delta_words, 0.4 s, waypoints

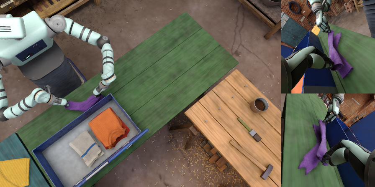R -464 1394 373, 7 100 -1, 98 -7 -20, 0, tips 12 32 105, 17 41 105, 3 39 106. L -255 1387 443, -3 100 -2, 74 4 67, 0, tips 11 -39 104, 18 -40 105, 4 -38 105. Base. Camera 1470, 2 95 31, 100 -2 0

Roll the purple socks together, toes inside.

R right 2 down 8 near 2 tipaway 0t504523489i499485493m501493496 L right 5 down 11 near 7 cw 1t504478489i498514493m501508495 B500500500
